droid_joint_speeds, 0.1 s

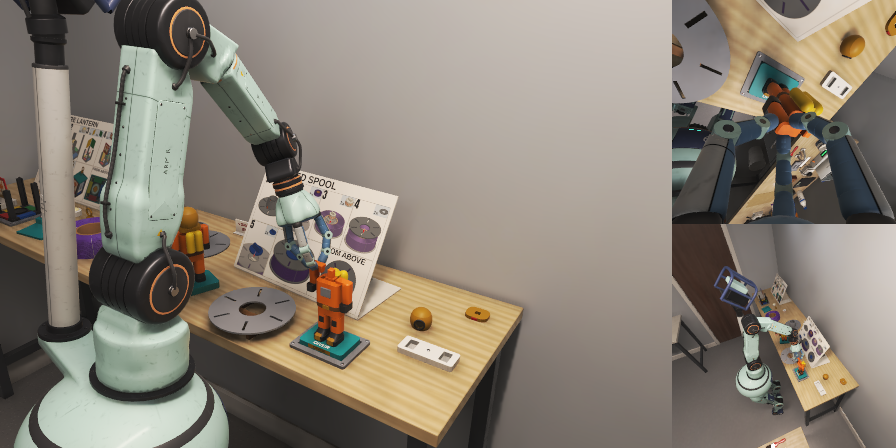R joints -15 0 130 -32 48 115, 340 0 1037, 10 -35 -93, 20 -91 36, 17, tips 0 -16 146, 13 8 147, -15 8 147. Torso joints 285. Base. Camera -342 -753 1550, 65 65 -39, 71 -70 1

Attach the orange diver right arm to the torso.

[0.10, -0.02, 0.07, 0.07, -0.13, -0.20, 0.98, 0.000, 0.000, 0.000, 0.000, 0.000, 0.000, 0.000, 0.000, 0.000, 0.000, 0.000, 0.000, 0.00]
